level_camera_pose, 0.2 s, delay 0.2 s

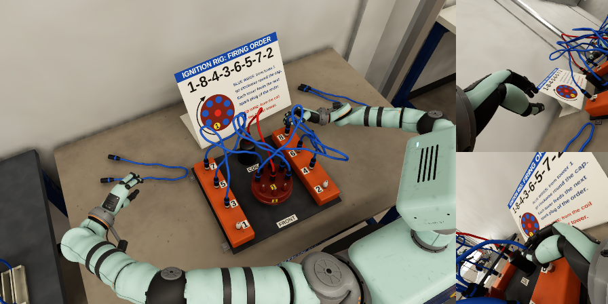R 189 930 755, -75 -5 -66, -66 11 74, 4, tips 17 33 103, 20 49 105, 5 50 104. L -274 812 444, 30 66 69, -30 75 -59, 22, tips 13 -22 105, 20 -57 105, 5 -57 105. Base. Camera 1052, -2 83 56, 100 3 0
R547732439425495434434511574004t500500500i500500500m500500500 L432703361530566569470575441022t500500500i500500500m500500500 B500500500

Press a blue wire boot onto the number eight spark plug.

R547733439425496434434512574000t497511496i499494498m500495498 L431703361530566569470575441022
